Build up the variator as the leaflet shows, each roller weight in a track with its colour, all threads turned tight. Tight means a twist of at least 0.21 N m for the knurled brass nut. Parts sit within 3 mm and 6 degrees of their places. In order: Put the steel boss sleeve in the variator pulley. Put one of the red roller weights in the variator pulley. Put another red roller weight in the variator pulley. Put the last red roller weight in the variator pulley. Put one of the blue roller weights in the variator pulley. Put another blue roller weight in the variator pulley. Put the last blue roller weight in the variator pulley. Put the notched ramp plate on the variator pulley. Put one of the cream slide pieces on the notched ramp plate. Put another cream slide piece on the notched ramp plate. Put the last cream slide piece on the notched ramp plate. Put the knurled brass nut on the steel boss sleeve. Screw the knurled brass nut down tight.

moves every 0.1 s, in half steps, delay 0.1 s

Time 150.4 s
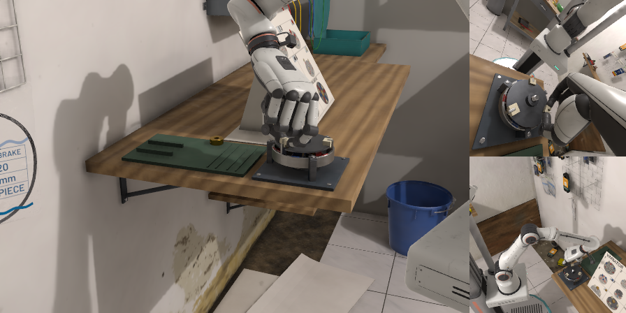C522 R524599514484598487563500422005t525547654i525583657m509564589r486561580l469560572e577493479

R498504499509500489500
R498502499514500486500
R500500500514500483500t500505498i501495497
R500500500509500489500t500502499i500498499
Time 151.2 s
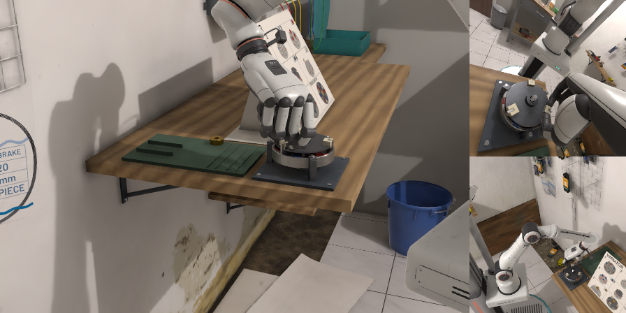C522 R524600514497600497563500422008t525546654i525585657m509564589r486561580l469560572e574494478

Ri499503500
R501494498t500499500
R503492499i499502500
Ri500502500m500499504r500499502l500499502
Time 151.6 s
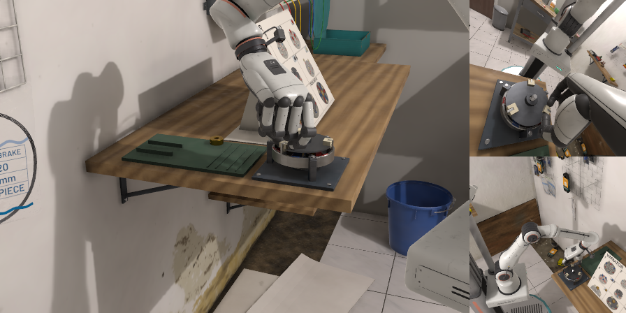C522 R524600514497600498563500423012t524543654i525588657m509564589r486561580l469560572e573494478

R503498499501502498500i500501500m500499508r500498506l500500504
Rm500499508r500498505l500498505
R503500499500500500500m500500509r500498509l501497508
R503496499t500498500i500502500m500500508
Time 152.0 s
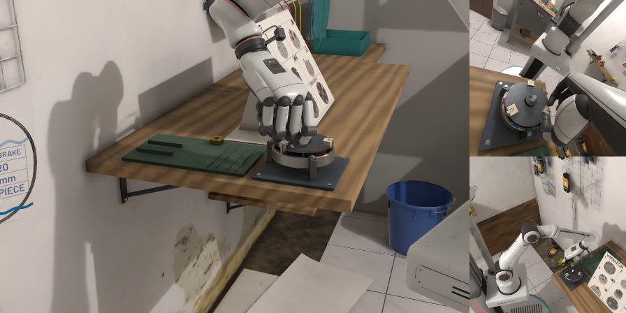C522 R524600514498600499563500422011t524544654i525590657m509563597r486558586l469558577e573494477

R503488499498500503500m500500503r500499506l501500502
R503476499497500505500t500497500i500502500m500500503l501500502
R501456503498498503500t499493500i499507499r500500502
R494444508500490500500t499492501i499507500
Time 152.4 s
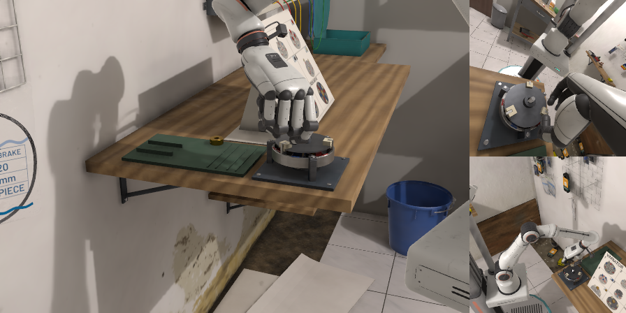C522 R524596514496600497563501422015t524541654i525593657m509562604r486557593l470556583e575493477

R474462531504466501500t499494500m500499501l500499501
R453492555509442504500
R443516567516430506500m500500501l500500501
R443524570520428506500
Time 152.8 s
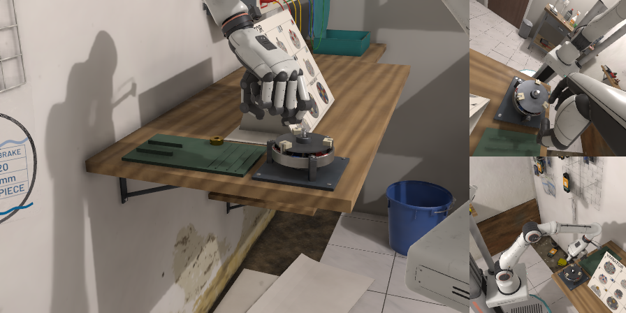C522 R516590523494600500584505446025t523534654i524599657m509562605r486557594l470555584e571496477

R443524570520428506500
R442524572516426501500
R440524575509424494500
R439524577503424488500
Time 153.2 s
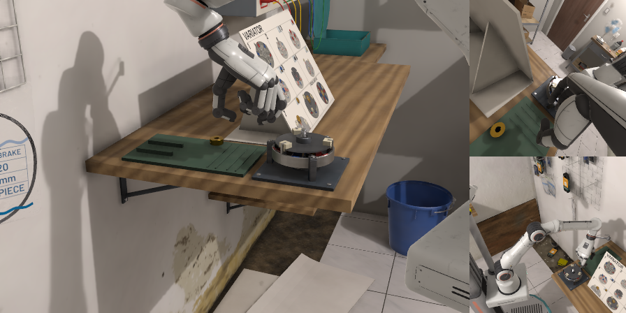C522 R503596539490599506600510499026t523533654i524599657m509562606r486557594l469556585e562502477

R440524575500426486500
R443526570496430488500
R456534555497444493500
R469538539501460498500
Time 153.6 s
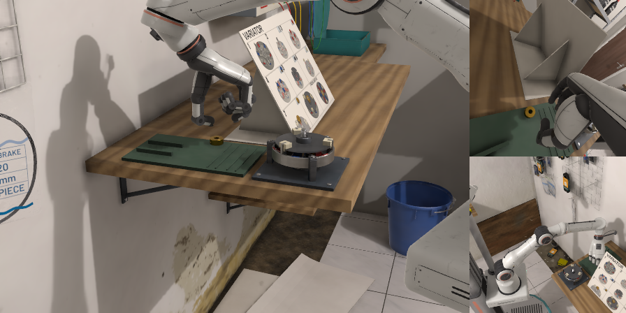C522 R491601554500600499587500550026t523533654i524599657m509562606r486557594l469556585e553516481

R485524519503480502500
R496508507
R502500501503498502500
hold
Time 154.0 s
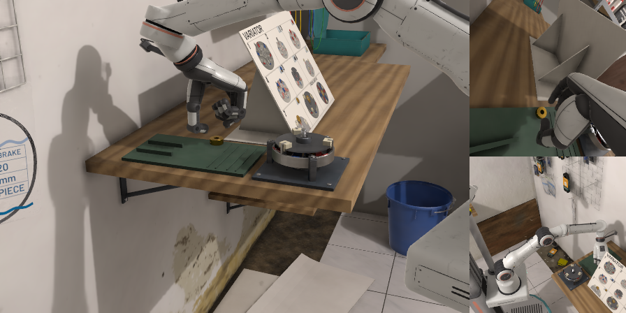C522 R488606558500600500579500561026t523533654i524599657m509562606r486557594l470556585e551519482

hold
R502512501
R501526503t501505500i500497500
R502530504t501507500i500495500
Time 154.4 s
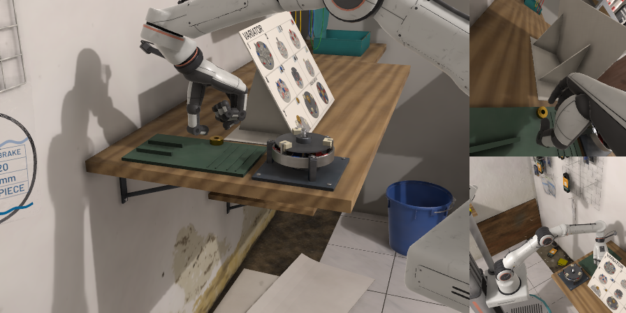C522 R488608558500600500579500561026t523534654i524599657m509562606r486557594l469556585e551519481

R502524504i501495500
R502518501501500503500i501495500
R502514501i501495500
Rt500501500i500499500
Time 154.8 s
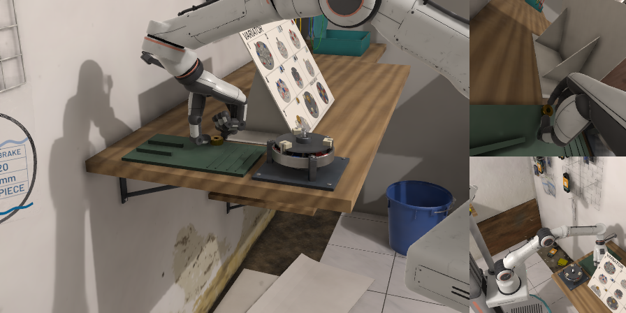C522 R488614559500600500579500561016t524540654i525592657m509562606r486557594l470556585e550522482

Rt500502500
Rt500500499i500497499m500500499
Rt500502499i500494498m500500496r500500496l501500497
Ri501494498m500499495l501501496
R503498499t501505499i501494498m500500495r500500496
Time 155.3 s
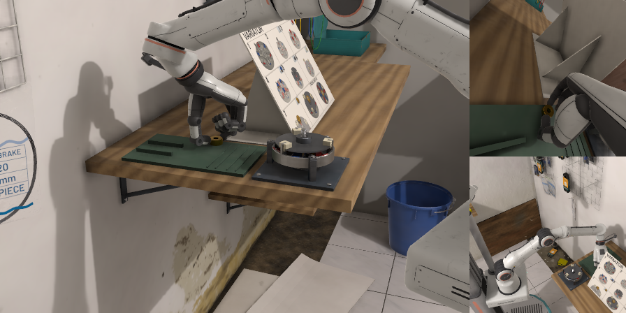C522 R488614559499600500579500561015t524540654i525590656m509562604r486557593l470556584e550522482

R503494499t501506498m500500495r500500496l501501496
R504470498500498500500m500500496r500500496
R507448493500494500500t501507498i501494498m500500496r500501496l500501497
R518448481502484501500i501493497m500500496r500501496l500501497
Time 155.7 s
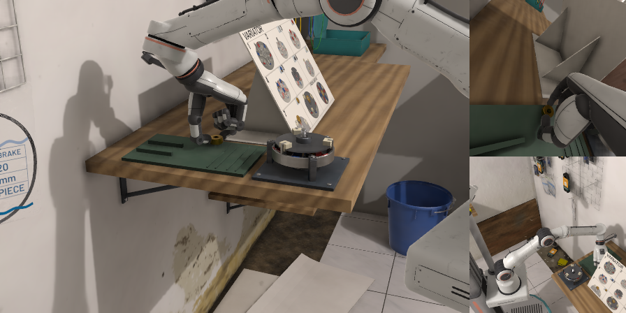C522 R488612559500600500579500562013t524541654i525589656m509562597r486557587l470557578e551520482

R530462470505476503500t500508498i501492497m500500496r499501496l500501497
R535468463504470505500t501509497i502491497m500500496r499501496l500501497
R536470461504468505500t501511496i502490496m500501497l500501497
R541476460507464507500i502489495m500501497r500502498
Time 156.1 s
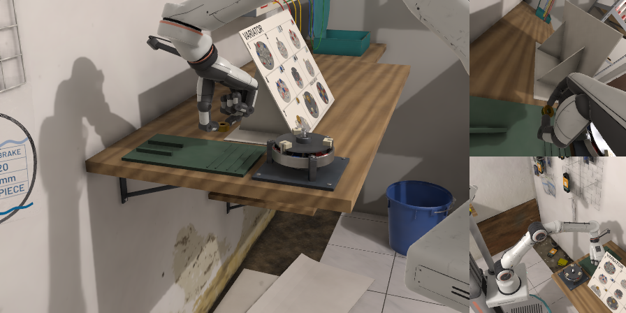C522 R494602552496600503565500576013t524542654i525588657m509562591r486558581l469559574e564498472

R547482459508462510500t501512496m500502498
R552482455505458511500r500502499
R558478452501452506500r499502499
R566476448501446503500
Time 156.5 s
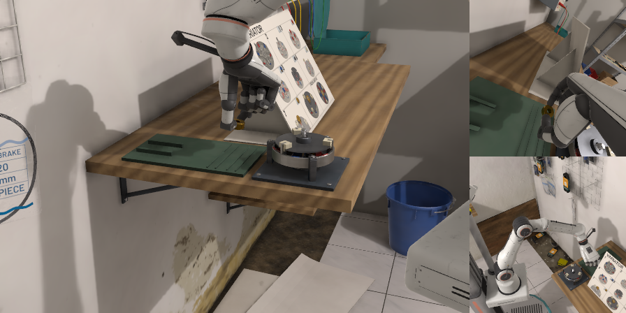C522 R502599545489599506542500591013t524542654i525588657m509564589r486560580l469559573e578486463

R576474445499442494500
R581472444498436484500
R581472451500438483500
R581476455500440486500
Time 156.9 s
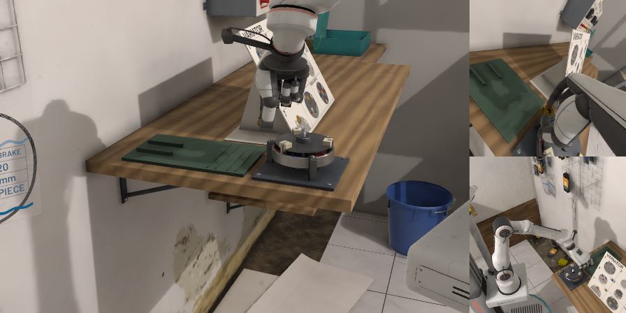C522 R517593533491600501498499600013t524542654i525589657m509564589r485561580l469559572e602475451

R571484463499448490500
R554500474499462494500
R534510485499474497500
R518508495
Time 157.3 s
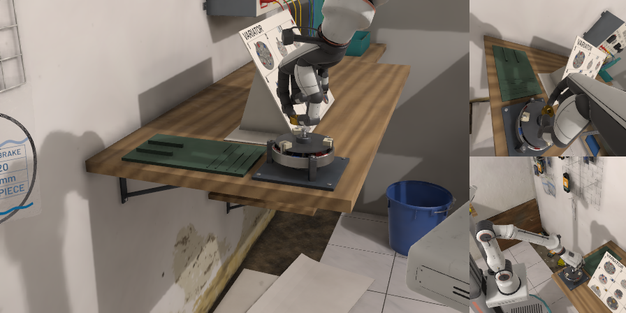C522 R533590524499600501460499591013t524542654i525589657m509564589r485561580l469559572e620473439

R506502499498498499500
hold
hold
hold
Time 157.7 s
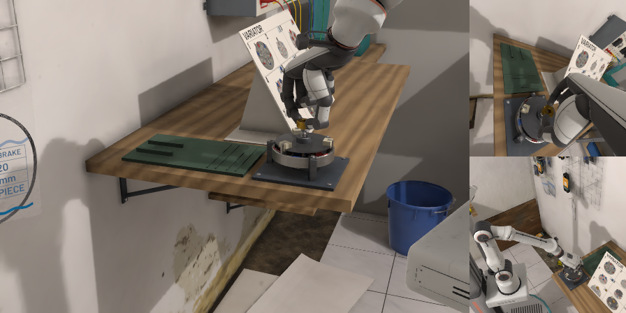C522 R535591523499600501455499589013t524542654i525589657m509564589r485561580l469559572e621473438

hold
hold
R500500500
hold
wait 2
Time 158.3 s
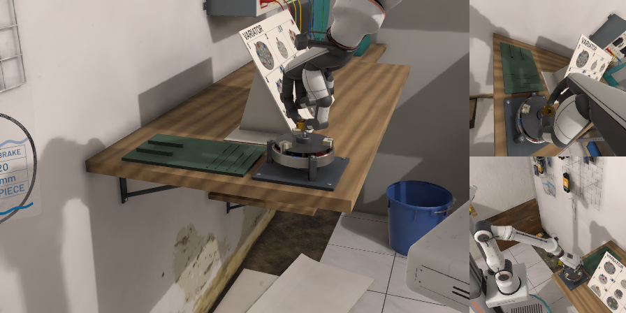C522 R535592523500600500455499589013t524542654i525589657m509564589r485561580l469559572e621473438

R500496500
R497494501
R497498501
R500506500
R503508499
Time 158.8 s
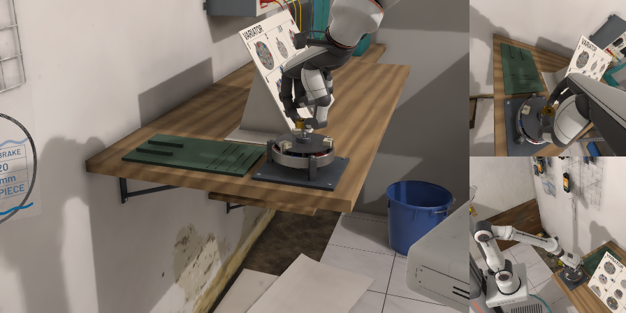C522 R534592523500600500455499589013t524542654i525589657m509564589r485561580l469559572e621473438

R503508499
R502508501
R500508500
R500508500
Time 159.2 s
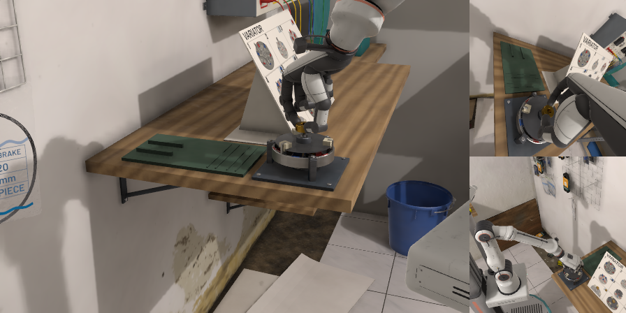C522 R534594523500600500455500589013t524542654i525588657m509564589r485561580l469559572e620473439

R500506500
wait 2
R500500500t502509497i501492497
Rt501503499i501497499
Rt500499500i500501500
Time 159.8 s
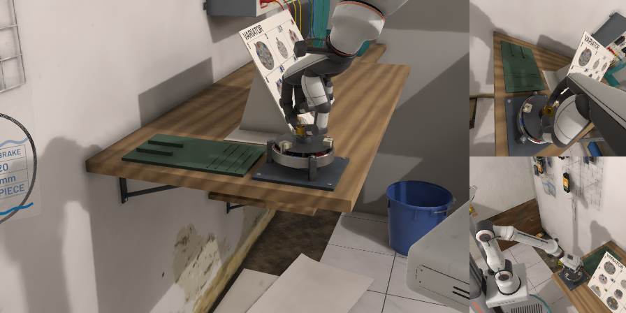C522 R534595523499600500455499589013t524542654i525588657m509564589r485561580l469559572e619473439

R500500500498502499500t500499500i500501500
R503500499t500498500i500502500
R504502501t500498500i500502500
R506502502t499495500i499506500m500499503r500499502l500499502
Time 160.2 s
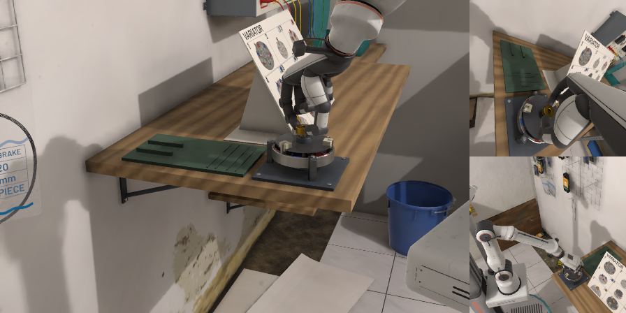C522 R534595523500600500456500590017t524539654i525591657m509564589r485561580l469559572e619473440

R506500502t501505500i500497500m500498517r500496514l501496512
Rt501507500i500495500
R503500499r500499509
R501500498500498500500t500501499i500498498m500500502
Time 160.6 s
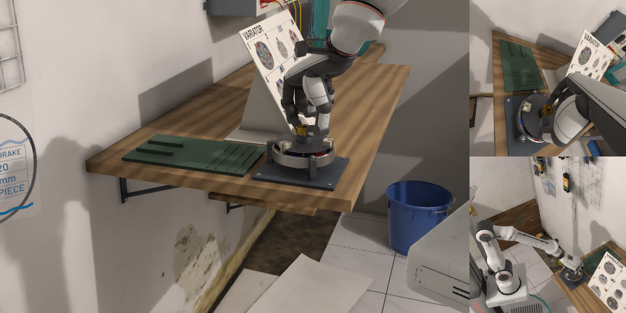C522 R535595524500600500456500590014t524541655i525591657m509562605r486557593l470555584e619473439

Rt501505497i501494496m500500497r500501497l501501498
Rt501509496i502489495m500499495r500500496l501501496
Rt501510496r500500496
Rt501510497i502489496m500500495r500500496l501501496
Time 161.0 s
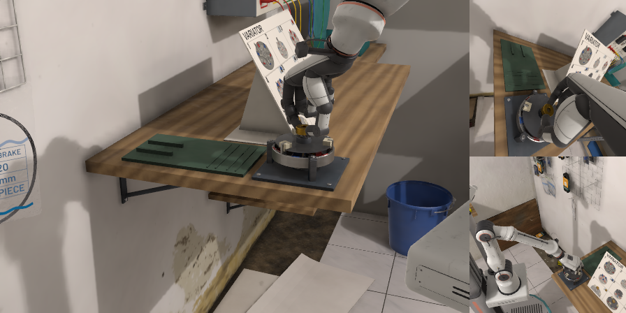C522 R535595523500600500455500589012t524542654i525590656m509561601r486558590l470556581e619473439

Rm500500495r500501496
Rm500500496r500501496l501501497
Rm500500496r500501496l500501497
R501498498500502500500m500500496r500501496l500501497
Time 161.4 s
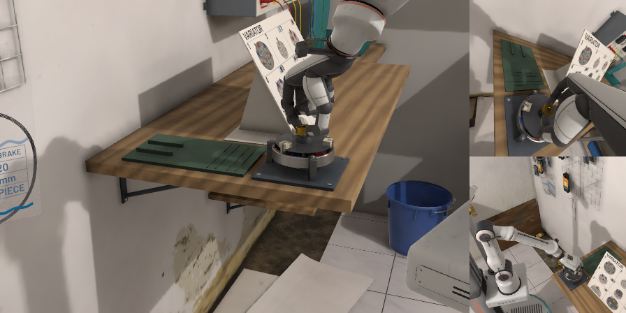C522 R535595523500600500455500589012t524542654i525590656m509561595r486558585l470558576e619473439

R501500498500520500500m500500496r500501496l500501497
R503502499500540500500m500501497r500501497l500501497
R502502501501552498500
R502502501501570498500m500502498r499502498
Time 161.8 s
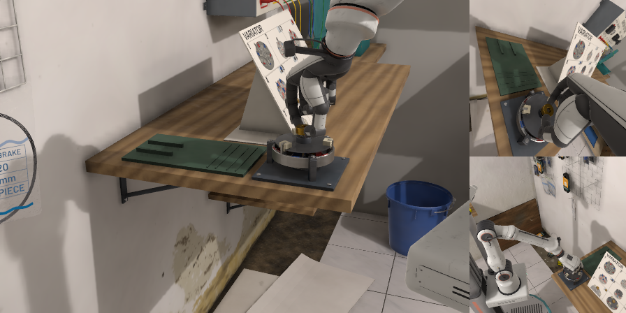C522 R535595523499600499474501596012t524542654i525589656m509562591r486559581l469559573e618473440

R503502499501588498500
R501500498501596498500
R501500498501602498500
R501500498499604497500
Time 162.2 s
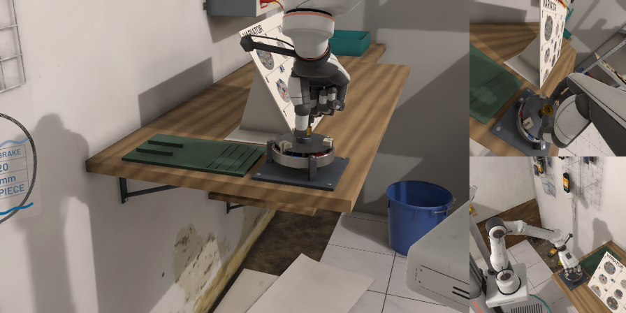C522 R535595523499600500539500592013t523542654i525589656m509564589r485561580l469559572e606474447

R500500500498602496500
R500500500498602499500
R498500499498604499500
R498500499498604499500
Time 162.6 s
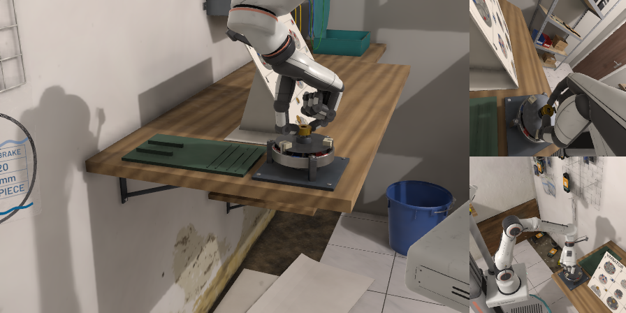C522 R535596522499600501593500538013t523542654i525589656m509564589r485561580l469559572e587480458

R498500499498602499500
R498500499497602501500
R497500501497604501500
R499500502499602502500
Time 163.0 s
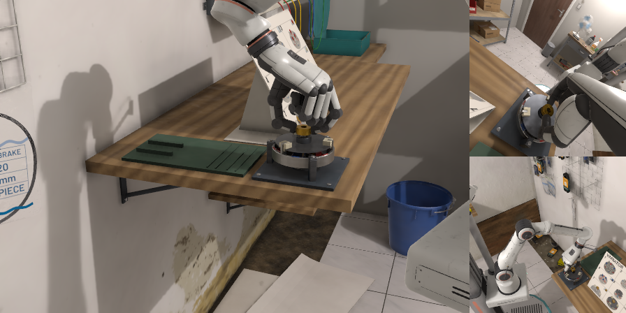C522 R535596522500600501592500461013t523542654i525589656m509564589r485561580l469559572e577489471

R499500502499604502500
R499498502499602502500
R499500502498598503500
R500498500498564503500
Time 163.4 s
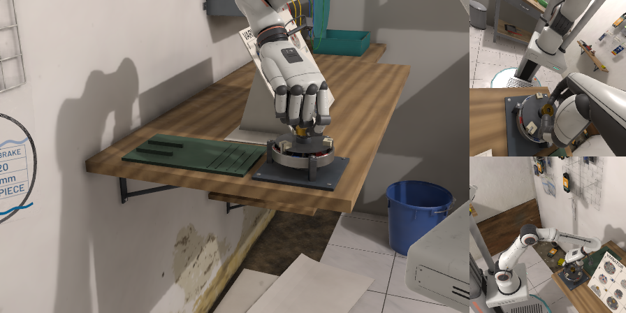C522 R534596523501600501529500404013t524542654i525589656m509564589r485561580l469559572e582492481

R500498500498522503500
R500498500501504503500
R501498498
hold
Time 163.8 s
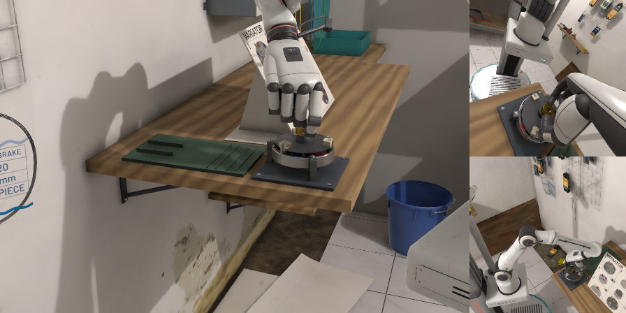C522 R534596523500600500519500402013t524542654i525589656m509564589r485561580l469559572e583491482

Rt501509497i501492497
Rt500503499i500497499
R501500498500498500500t500499500i500501500
Rt500499500
R500498500500496500500t500498500i500501500
R502496501500486500500t500498500i500502500
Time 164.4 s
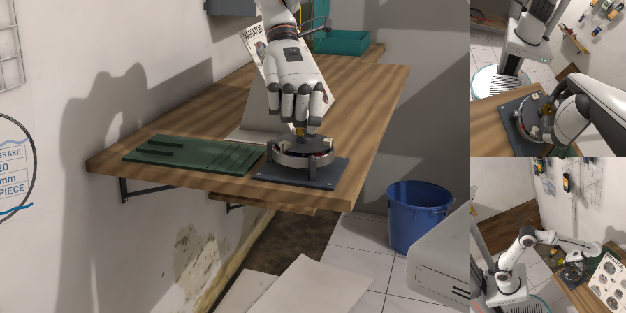C522 R534596523500600500520500402016t524540654i525591657m509564589r485561580l469559572e583491482

R504496501500472500500t499495501i499505500m500500502r500499501l500499501
R504496498500438500500t500498500i499505499m500499508r500500505l501498505
R504498498500404500500m500497510r500498505l500498504
R502500497501388498500i500501500m500499510r500498509l501498508
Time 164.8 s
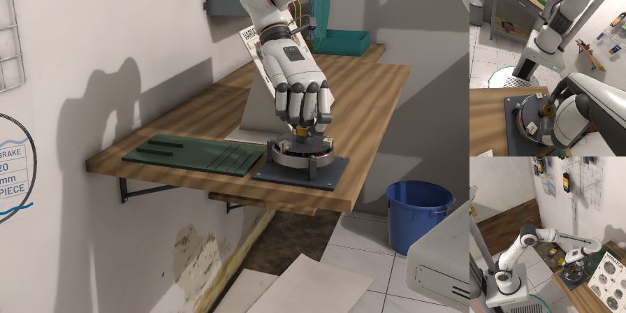C522 R534595523499600500554500416021t523537654i524596656m509563595r486560583l469557576e580492481

R505500496501386498500m500500507r500498507
R507498497501386498500m500501505r500499507l501499506
R506498499501384498500r500500503
R504498501502386497500r500500502
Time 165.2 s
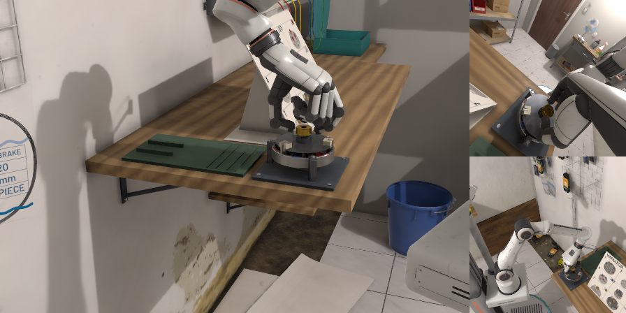C522 R535596522499600499599501487021t524537654i524597656m509562604r486557592l469555583e578488470

R504498501504384498500
R503496502503384499500
R503496502500386500500
R504498501500390500500
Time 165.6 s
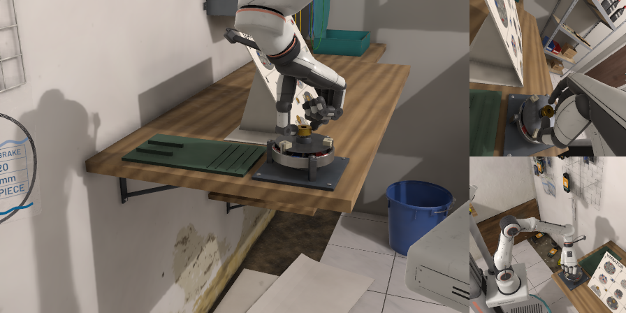C522 R535596523500600499573500568021t524537654i524597656m509562605r486557593l469555584e590479456

R503498499502394501500
R503498499501402503500
R503498499501406503500
R502498501502412504500t500504500i500496500
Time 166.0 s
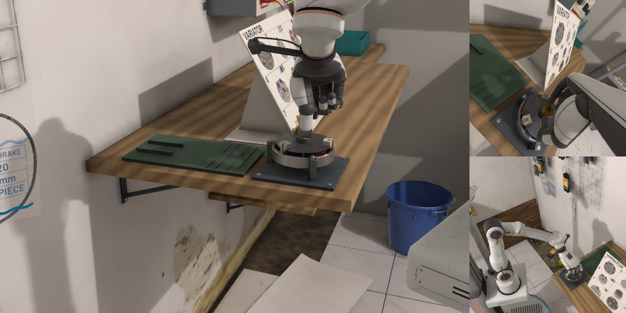C522 R535596523501600499503501600021t524537654i524597656m509562605r486557593l469555584e609474446

R501498498502432504500t501505500i501495500
R501498498501448503500i501495500
R502498501501470503500t500497500i501495500
Ri500495500
